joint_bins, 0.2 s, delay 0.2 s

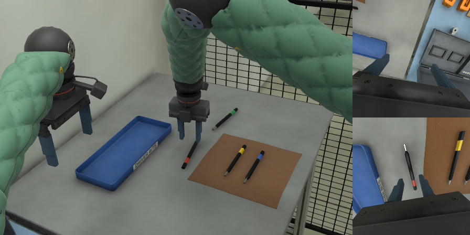R joints 128 -15 140 111 59 47 18, 699 -462 70, 0 0 -100, -100 -9 0, 40. L joints 103 19 -87 87 -79 97 -111, 803 -70 279, 0 0 -100, 0 100 0, 110. Torso joints 606. Base. Camera 298 464 766, 37 -77 -53, -91 -41 -4

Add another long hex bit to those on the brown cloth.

124 132 133 127 131 121 126 65 128 128 128 128 128 128 128 255 128 128 128 128
